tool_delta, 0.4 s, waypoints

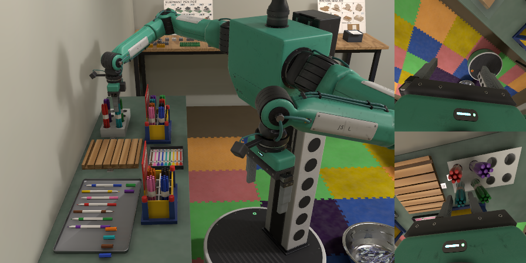R -353 712 1534, 0 100 0, -4 0 100, 38. L 155 530 690, 0 100 0, -44 0 90, 110. Base. Camera 850, 0 48 88, 100 0 0

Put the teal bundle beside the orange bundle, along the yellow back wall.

R500500500499500500462 L500499500500500500500 B500500500
